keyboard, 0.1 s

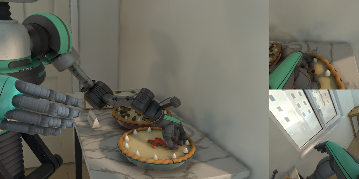R -134 146 446, 63 39 67, 75 -7 -66, 96, tips 15 -12 123, 21 106 124, 4 106 125, -13 107 122, -28 104 102. L 162 436 850, 30 93 -22, -58 -1 -82, 10, tips 18 -29 106, 18 -64 108, 6 -44 69, -10 -41 60, -22 -40 55. Base. Camera 473, 1 27 96, 100 -3 0

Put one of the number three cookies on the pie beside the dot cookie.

L> middle 0 0 1 little 0 0 1
